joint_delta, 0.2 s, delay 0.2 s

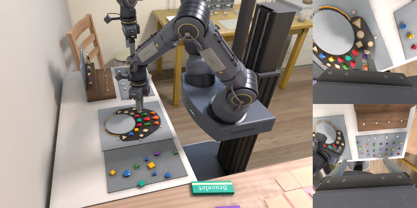R joints -12 12 6 99 -21 77 24, 408 -179 1034, 0 0 -100, 0 -100 0, 110. L joints -24 45 8 103 -32 48 22, 409 2 841, 0 1 -100, -56 -83 0, 13. Torso joints 464. Camera 555 830 1497, -21 -77 -61, -97 26 0

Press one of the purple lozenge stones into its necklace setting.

L494518496500489481501487
